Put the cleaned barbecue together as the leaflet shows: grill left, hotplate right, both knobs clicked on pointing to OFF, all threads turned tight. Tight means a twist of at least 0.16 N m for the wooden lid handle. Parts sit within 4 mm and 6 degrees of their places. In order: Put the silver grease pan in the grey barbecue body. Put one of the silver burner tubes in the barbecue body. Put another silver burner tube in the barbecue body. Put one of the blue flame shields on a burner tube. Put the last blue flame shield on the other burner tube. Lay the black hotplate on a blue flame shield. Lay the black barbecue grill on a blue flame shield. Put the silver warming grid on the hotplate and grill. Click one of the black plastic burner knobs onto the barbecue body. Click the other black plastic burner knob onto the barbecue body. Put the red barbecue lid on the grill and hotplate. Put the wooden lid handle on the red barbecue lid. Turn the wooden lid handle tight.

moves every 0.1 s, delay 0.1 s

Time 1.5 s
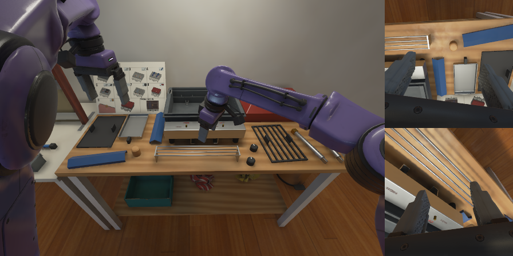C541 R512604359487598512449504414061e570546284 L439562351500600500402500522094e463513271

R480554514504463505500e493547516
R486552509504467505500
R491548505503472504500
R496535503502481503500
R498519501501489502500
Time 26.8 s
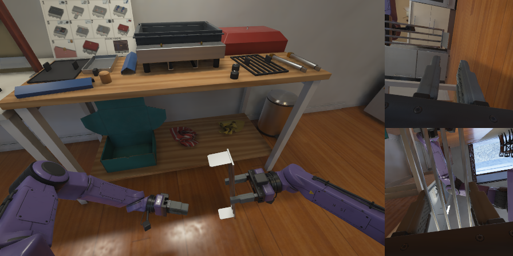C541 R531629317403522490510499401055e623595253 L493672320599512489488599502027e402596305

R545500501501502476500 L467487518505497523500e480449492
R545500501501502476500 L468486519505497523500
R546500500500503476500 L469484520505497524500
R546499500500503476500 L470483520505497524500
R546499500501502476500 L471482521505498524500
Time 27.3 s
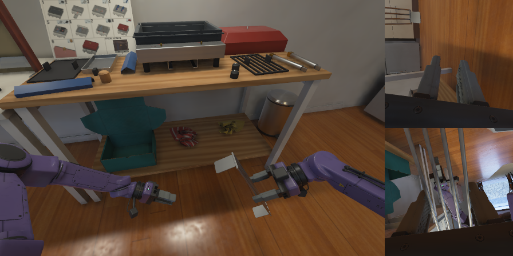C541 R548629317415552493506497400055e629583246 L481667327591541495459591507027e393575301

R546499501501502476500 L470481521505498524500
R547499501501502476500e503487490 L470481522505497524500
R547499500500502476500e502490492 L470480522505497524500
R548498500500502476500 L470479523505497524500
R548498500500503475500 L470478523505497524500
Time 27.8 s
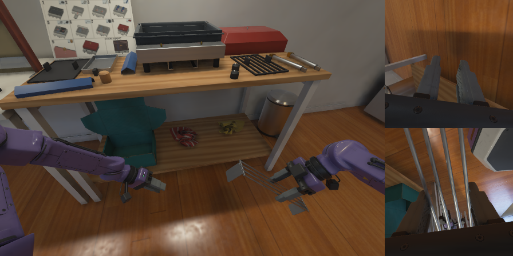C541 R568629317438578497501496400055e631576241 L468659335572569502431571511027e397551299

R548497501501503475500 L470477524506497524500
R548497501501502475500 L471476524506497524500
R548496500500502476500 L471476524505497524500
R549496500500502476500 L472475523505497524500
R548495500500502476500 L472475523505497524500
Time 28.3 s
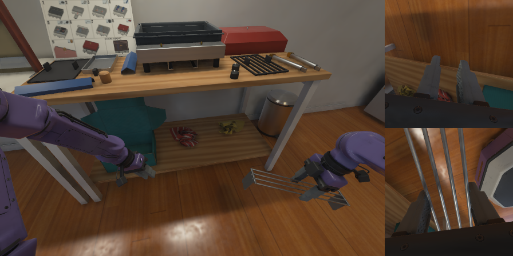C541 R588628317470595499496498400055e631572238 L456650345545589510411543512027e416530296

R546495500500502477500e500497499 L472474523505497524500
R536496500500502481500 L472474523505497524500
R522497500 L474475522505497523500
L480479518504497519500
L488487511
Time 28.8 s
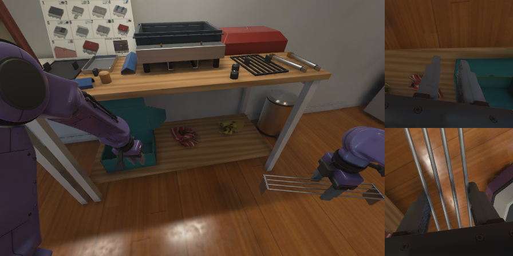C541 R605627317499600500492500400055e631570238 L443638355509598519401507509027e441520291

hold
hold
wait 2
L500499500
R500496500 L500497500
R500493500e500493500 L500493500501500500500e503493499
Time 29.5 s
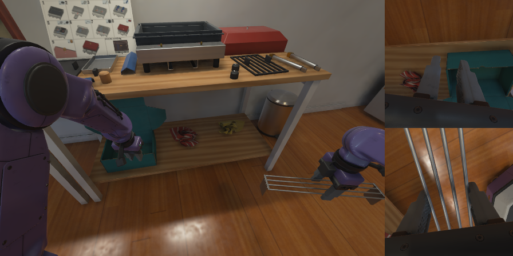C541 R606627317500600500492500400055e631570238 L441636357502598520400500508027e449520290

R500488500e500488500 L500489500e502489500
R499484500e500483500 L500485499e502484501
R499480500e500481500 L500481499e500481501
R500476500e500477500 L500477500e500477500
R500472500e500474500 L500473500e500474499
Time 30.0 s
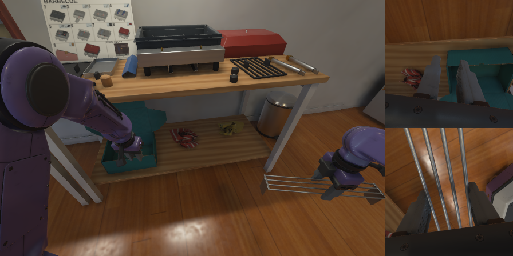C541 R605627317500600500492500400055e631570238 L441636357502598521400500508027e450520289

R500469500e500472500 L500470500e500472498
R500467500e500471500 L500468500e501471497
R500468500e500472500 L499469500e501472498
R500471500e500473500 L500472500e500473499
R500473500e500474500 L500474500e500474500
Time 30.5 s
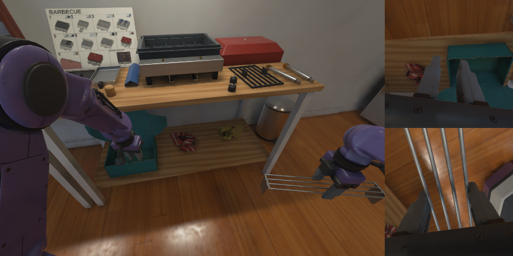C541 R606625318500600500492500400055e631570238 L441634357502598521400500508027e450519289

R500474500e500474500 L500474500e500474500
R499473500e500474500 L500473500e500474500
R499472500e500473500 L500473500e500474500
R499473500e500474500 L500474500e500474501
R500472500e500473499 L500474500e500473501
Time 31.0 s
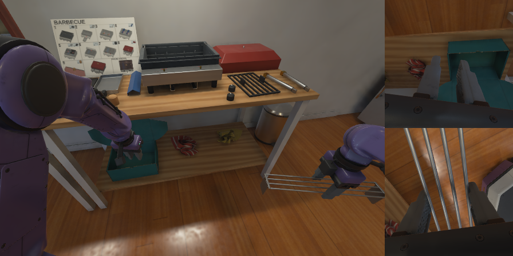C541 R605625318500600500492500400055e631570238 L441634357502598521400500508027e450519288

R500472500e500472499 L499473499e500473500
R500472500e500473499 L500473499e500473500
R500473499e500473499 L499474499e500474500
R500474499e500474499 L500474500e500474501
R500472500e500473499 L500473500e500474500
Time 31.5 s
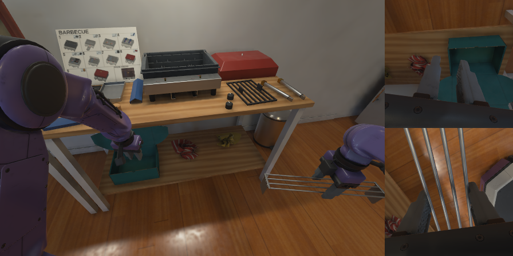C541 R605625318500600500492500400055e631570238 L441634357502598521400500508027e450519288

R500472500e500474500 L500473500e500474500
R500472500e500474500 L500473500e500474500
R500474500e500474500 L500474500e500474501
R500472500e500473500 L500473500e500473500
R500472500e500473500 L500473500e500473500
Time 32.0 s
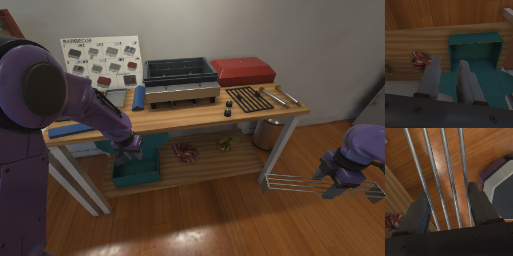C541 R606625318500600500492500400055e631570238 L441634357502598521400500508027e450519288

R499472500e500473500 L499474500e500474501
R499472500e500473500 L499473500e500473500
R499473500e500473500 L500474500e500474501
R500472500e500473499 L500473500e500473500
R500473499e500473499 L500474499e500474501
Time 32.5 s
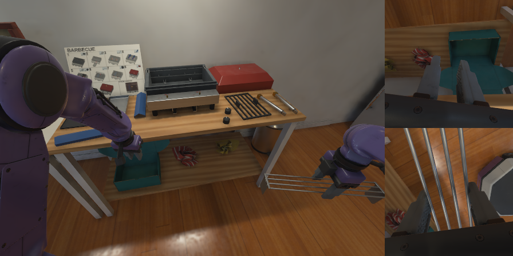C541 R605625318500600500492500400055e631570238 L441634357502598521400500508027e450519288

R500473500e500473499 L500473499e500473500
R500473500e500473500 L500473500e500473500
R500472500e500473500 L500473500e500473500
R500471500e500472499 L500472500e500473500
R500472500e500472499 L500473500e500473500
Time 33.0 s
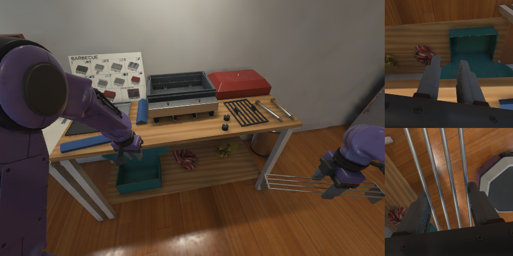C541 R606625318500600500492500400055e631570238 L441634357502598521400500508027e450519289

R499472500e500473500 L499473500e500473500
R499472500e500473500 L499473500e500473500
R499472500e500473500 L499473500e500473500
R500472499e500473499 L500473500e500473500
R500472499e500473499 L500473499e500473500
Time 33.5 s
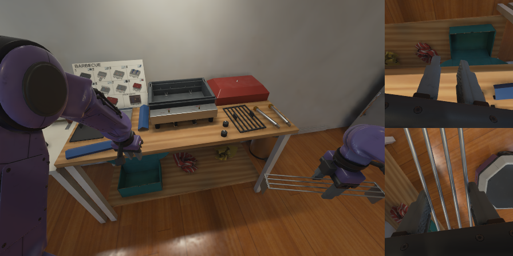C541 R605625318500600500492500400055e631570238 L441634357502598521400500508027e450519288

R500473499e500473499 L500474499e500474501
R500475500e500474500 L500476499e499474502
R500479500e500475500 L500479500e499476504
R500482500e500479500 L500483500e499480503
R500486500e500485500 L500487500e500486502
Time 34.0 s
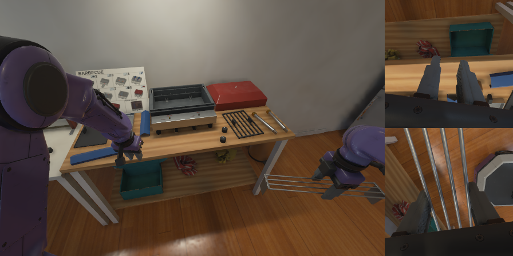C541 R606626318500600500492500400055e631570238 L441635357502598521400500508027e450520289

R500490500e500491500 L500491500e500492500
Le500496500
hold
hold
hold
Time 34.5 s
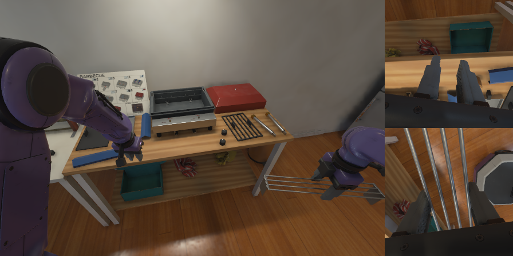C541 R606627318500600500492500400055e631570238 L441636357502598521400500508027e450520290

B501500501
B509500508
B523500521
R499500503 L499501502 B539501538
B550503551
B558503558
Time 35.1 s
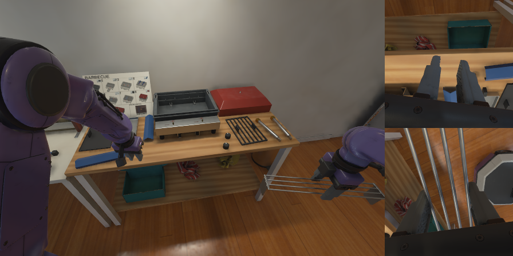C541 R606626318500600501492501400055e631570240 L441635358501598522400500508027e449520292

L497502501 B560504557
R499498499 B558504555
B550503548
B539502535
L500498498 B525501522
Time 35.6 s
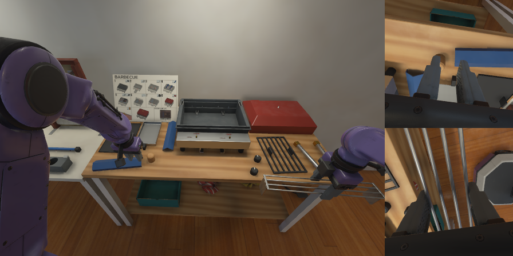C541 R605627318500600499492499400055e631570237 L440636356502598521400500508027e449520289

R500497496 L501497497
R501496494 L501497497
hold
R500498498
hold
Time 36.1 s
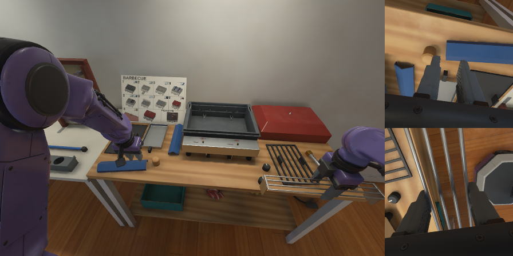C541 R606627318500600500492500400055e631570238 L441636357502598521400500508027e449520290

hold
hold
R500498498
hold
hold
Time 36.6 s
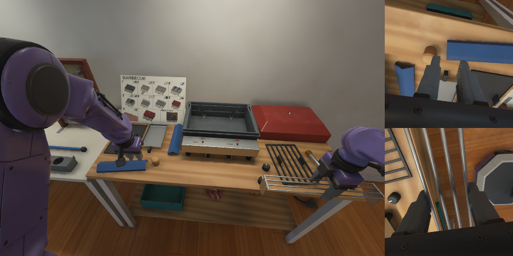C541 R605627318500600500492500400055e631570238 L441636357502598521400500508027e450520290

hold
L499503513
L499506527
L499511543
L499514552
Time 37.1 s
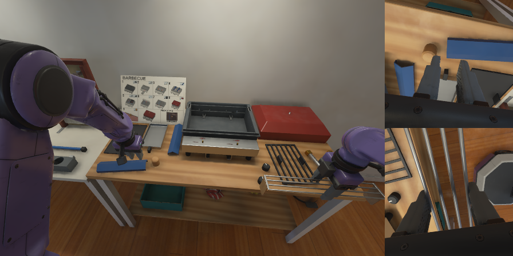C541 R605627318500600500492500400055e631570238 L441637361502598521400500508027e449522292

L499516556500501500500
L499516557
L499520555
L499526552
L499536543
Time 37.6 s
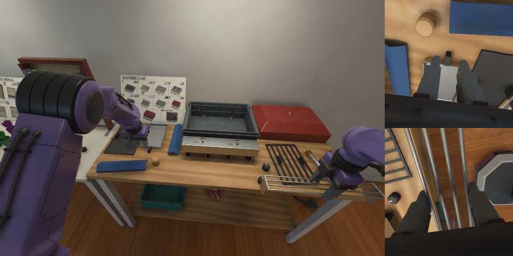C541 R605627318500600500492500400055e631570238 L440643383502598520400500509027e449538307

L499543533
L499542520
L500536510
L500522503
L500511500
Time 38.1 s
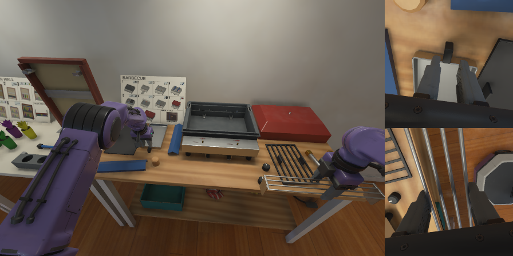C541 R606627317500600500492500400055e631570237 L440660396502598520400500508027e447558316

hold
hold
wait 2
L501501500500501500500
L502503500
L502510500
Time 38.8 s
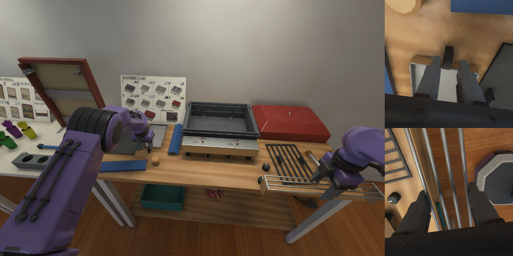C541 R605627318500600500492500400055e631570238 L440662396502598521400500509027e446560317

L501515500
L500518500
L500517500
L500511500
hold
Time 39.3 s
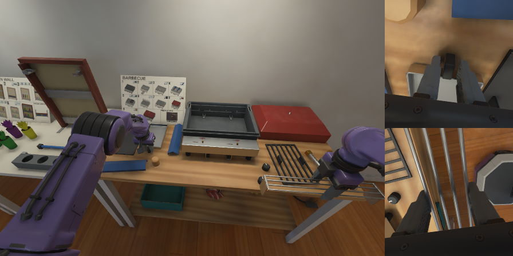C541 R605627318500600500492500400055e631570238 L441668396502598520400500509027e446565318

hold
hold
L500500500500500500473
hold
hold
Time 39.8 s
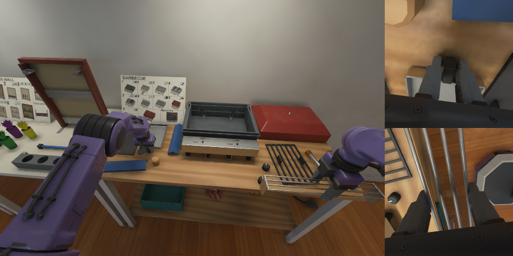C541 R605627318500600500492500400055e631570238 L441670397502598521400500509014e446566318

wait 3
L499500499
Le490498500
Le480497500
Le474498500
Le472500500
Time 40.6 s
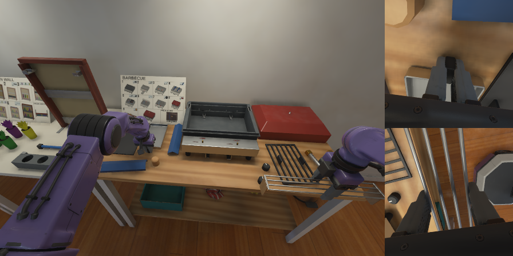C541 R605627318500600500492500400055e631570238 L440669396502598521400500509013e444565318

Le473501499
Le472504499
Le473505498
L500501500e472508497
Le472510496
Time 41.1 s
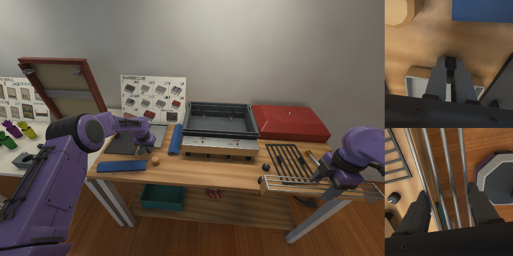C541 R605627318500600500492500400055e631570238 L441670396502598521400500509013e432566318

Le473513496
Le473515495
L500498500e475516496
L500486500e480503495
L500470500e484486492
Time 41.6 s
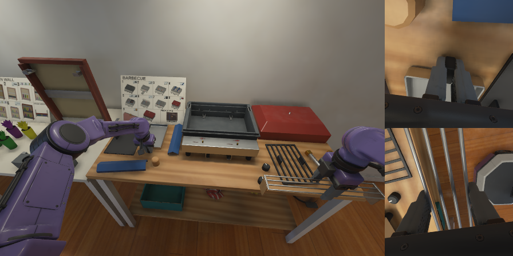C541 R606627318500600500492500400055e631570238 L441669396502598520400500509013e421571316

L501452498e486471491
L502442492501499500500e485462488
L506443479501497500500e483455483
L511450466501494500500e482452478
L517465452500491500500e486453476
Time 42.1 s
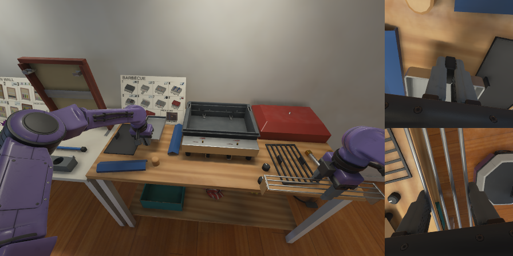C541 R605627318500600500492500400055e631570238 L442650393501598521400500507013e414560312

L521479442500487500500e492456476
L524490437499484500500
L527497436500481500500
L529501436499479500500
L530503437500477500500e532463487
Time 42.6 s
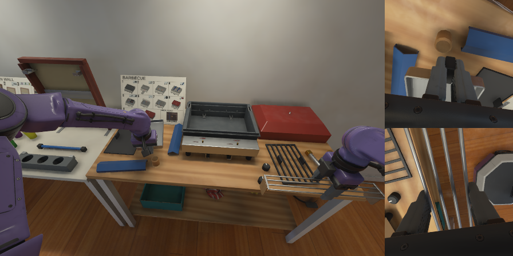C541 R606627318500600500492500400055e631570238 L452642369497598521401500485013e412541302

L533504439500477500500e538467489
L536504441500478500500e545471489
L540505444500481500500
L543505448500485500500
L548504453500490500500e553486490
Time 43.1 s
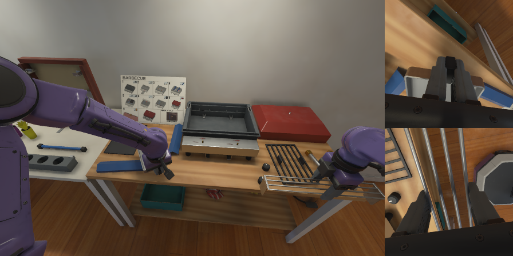C541 R606627318500600500492500400055e631570238 L467644344491598519411500455013e429527298

L552503457e550491491
L557503462500503500500e546497493
L559504466500509500500e543501495
L560504471500516500500e538506498
L559504477500520500500e534509500
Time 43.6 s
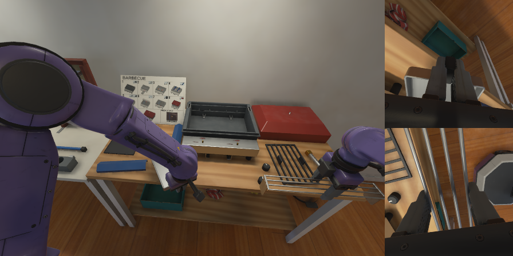C541 R605627318500600500492500400055e631570238 L490646327490598518411499455013e450524294

L556505482500522499500e529512503
L553506487501523499500e526515505
L550510491501524499500e522520511
L548514496501524500500e521526515
L544525504501522500500e523534518
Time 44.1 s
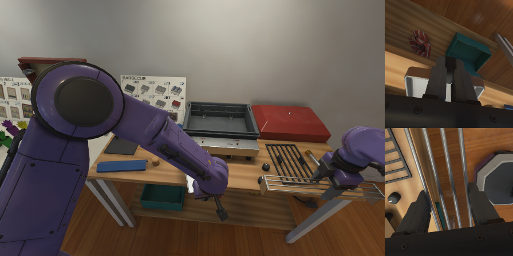C541 R605627318500600500492500400055e631570238 L514649321497598520401500487013e462530296

L539535510501520500500
L529540512501514499500
L519537511
L509525507
hold
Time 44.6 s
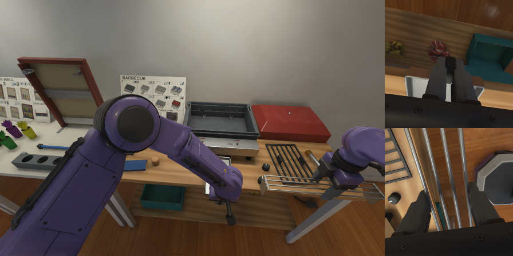C541 R605627317500600500492500400055e631570237 L527663324502598520400500509013e471545303

L500503502501500500500
hold
hold
L500499500501500500500
L500499502
L500499504502500500500
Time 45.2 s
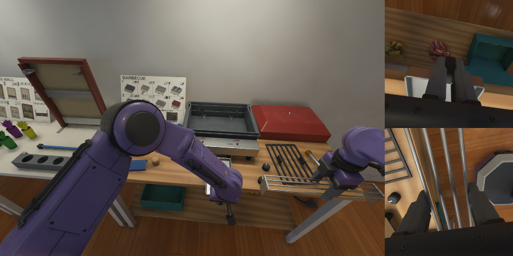C541 R605627318500600500492500400055e631570238 L528665325502598520400500509013e473547304

L500499508
L501499512
L501499516e494507507
L502499519
L501499519
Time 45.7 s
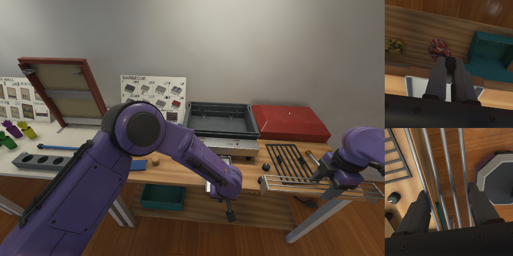C541 R605627318500600500492500400055e631570238 L528665327502598521400500509013e473549305

L502499519
L502499523
L503500532
L504500543
L504500551e493529513
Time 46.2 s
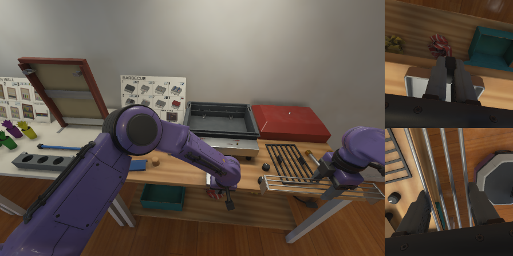C541 R605627318500600500492500400055e631570238 L529665338502598521400500509013e470553308

L505500556502500499500
L505499558
L505499559
L506499558
L505499553
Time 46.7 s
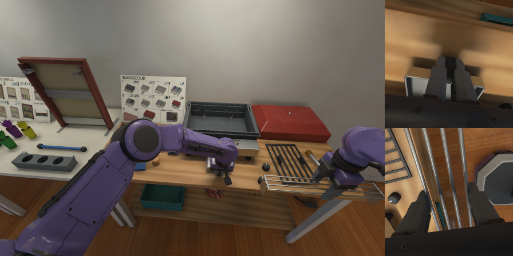C541 R605627317500600500492500400055e631570237 L531666361502598521400500509013e469567313

L505500544
L503499530
L502499516
hold
hold
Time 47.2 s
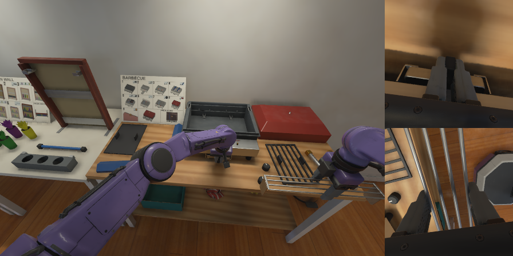C541 R605627317500600500492500400055e631570238 L532666378502598521400500509013e475583310

hold
hold
L500500502500500500510
hold
hold
hold
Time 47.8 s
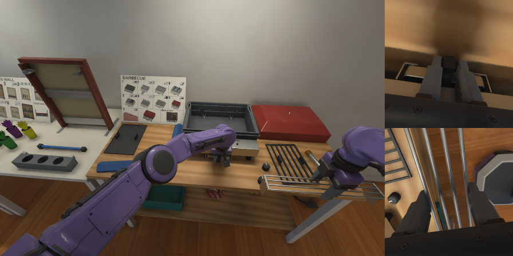C541 R605627318500600500492500400055e631570238 L532666378502598521400500509023e476584310

L500492500
L500478500
L500463500
L500454500
R492500503 L500450500e489467504
